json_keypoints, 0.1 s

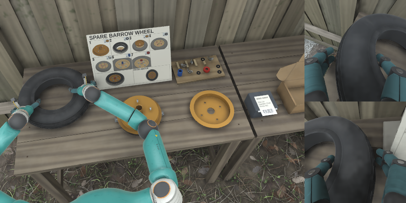R 763 69 48, 71 30 -64, 25 -95 -17, 101, tips 0 -60 146, 12 58 147, -12 59 147. L 688 343 47, 76 10 -64, 26 -95 16, 103, tips 0 61 145, 12 -60 147, -12 -60 147. Base. Camera -158 -126 1246, 54 -11 -84, -18 -98 1
{"right": {"points": [678.2, 32.8, 124.6, 748.1, 126.8, 58.7, 778.5, 11.4, 37.6], "thumb": [0.0, -59.7, 146.1], "index": [11.5, 58.5, 146.9], "middle": [-11.5, 58.7, 146.9]}, "left": {"points": [597.1, 331.0, 124.6, 704.3, 284.0, 57.4, 672.3, 401.5, 37.5], "thumb": [0.0, 60.7, 145.4], "index": [11.5, -59.7, 146.9], "middle": [-11.5, -59.9, 146.9]}, "base": [0.0, 0.0, 0.000]}

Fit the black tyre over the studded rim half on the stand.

{"right": {"points": [678.2, 32.7, 125.0, 748.0, 127.3, 59.2, 778.6, 10.7, 38.0], "thumb": [0.0, -56.7, 145.6], "index": [11.5, 57.5, 146.7], "middle": [-11.5, 57.6, 146.5]}, "left": {"points": [596.9, 330.9, 125.3, 704.1, 284.2, 58.2, 672.2, 401.2, 38.4], "thumb": [0.0, 57.4, 145.3], "index": [11.5, -58.5, 146.8], "middle": [-11.5, -58.7, 146.9]}}
